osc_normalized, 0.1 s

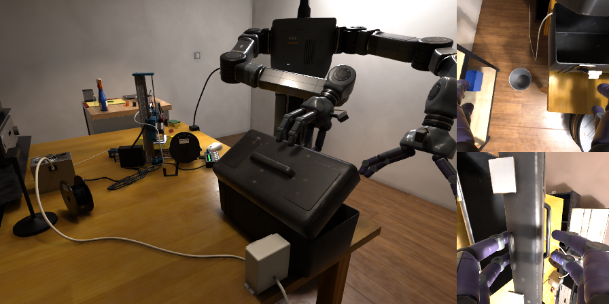R 756 -27 260, 55 -50 -67, 49 -45 74, 71, tips 22 -46 174, 22 44 175, -22 44 174, -22 -45 174. L 823 265 180, 31 -29 -91, -67 -74 0, 151, tips 22 114 155, 22 -116 159, -22 -116 159, -22 116 159. Camera 1503 -56 537, -91 -20 -37, -21 98 -1

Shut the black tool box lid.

[-0.036, 0.032, -0.097, -0.027, -0.027, 0.000, 0.09, 0.000, 0.000, 0.000, 0.000, 0.000, 0.000, 0.000, 0.000, 0.000, 0.000, 0.000, 0.000, 0.000, 0.000, 0.000, 0.000, 0.000, 0.000, -1.00, 0.000, 0.000, 0.000, 0.000, 0.000, 0.000, 0.000, 0.000, 0.000, 0.000, 0.000, 0.000]
